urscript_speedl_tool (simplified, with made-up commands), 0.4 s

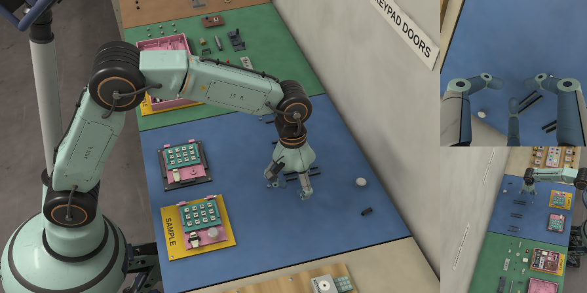R 128 882 654, 8 99 -13, -36 15 92, 36, tips 0 -26 133, 23 13 133, -22 13 133. Base. Camera 936, -5 74 67, 100 6 0

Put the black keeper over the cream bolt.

speedl(in_tool([-0.220, -0.176, 0.037, 0.14, 0.02, -0.16]), a=5)
rq_move(191)
set_thumb([0.000, 0.000, 0.000])
set_index([0.000, 0.000, 0.000])
set_middle([0.000, 0.000, 0.000])
set_base([0.000, 0.000, 0.000])
